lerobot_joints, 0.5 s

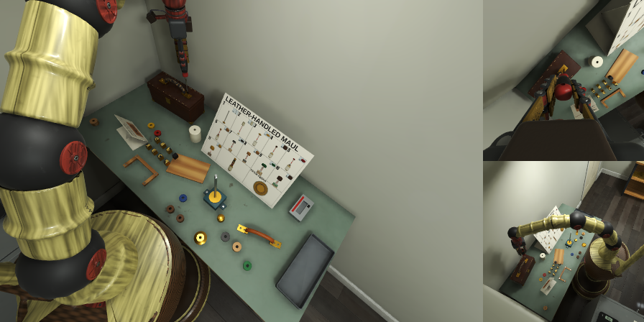R joints -3 33 18 60 0 67 71, 768 38 307, 2 -1 -100, -93 -38 -2, 31. Torso joints 238. Base. Camera 54 -276 886, 50 0 -87, 20 -97 12
{"j1.pos": -3.0, "j2.pos": 33.4, "j3.pos": 18.2, "j4.pos": 59.8, "j5.pos": -0.5, "j6.pos": 66.9, "j7.pos": 71.1, "grip.pos": 23, "t1.pos": 237.8, "forward.pos": 0.0, "left.pos": 0.0, "turn_left.pos": 0.0}

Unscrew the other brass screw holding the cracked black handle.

{"j1.pos": -2.7, "j2.pos": 33.5, "j3.pos": 18.2, "j4.pos": 59.7, "j5.pos": -0.2, "j6.pos": 67.1, "j7.pos": 135.7, "grip.pos": 16, "t1.pos": 237.8, "forward.pos": 0.0, "left.pos": 0.0, "turn_left.pos": 0.0}
